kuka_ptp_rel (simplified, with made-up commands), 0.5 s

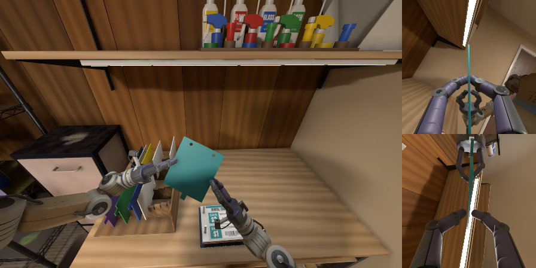R joints 4 16 -39 89 1 52 -30, 389 -52 1139, 45 58 68, -87 13 47, 9, tips 0 -13 146, 0 13 147. L joints 65 35 -110 75 59 48 -140, 437 76 1190, 6 -92 38, -85 15 50, 0, tips 0 7 145, 0 -6 145. Torso joints 613. Base. Head -2 32. Camera 106 -2 1504, 85 -3 -53, -3 -100 0

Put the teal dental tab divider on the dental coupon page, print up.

R: PTP_REL {A1 0.57, A2 -0.42, A3 -0.07, A4 0.06, A5 -0.08, A6 -0.75, A7 0.00}
R: GRIP(0.0)
R: SET_thumb({thumb_x 0.0, thumb_y 27.0, thumb_z -14.5})
R: SET_index({index_x 0.0, index_y -38.3, index_z -24.0})
L: SET_thumb({thumb_x 0.0, thumb_y 2.6, thumb_z 2.0})
L: SET_index({index_x 0.0, index_y -3.2, index_z 3.7})
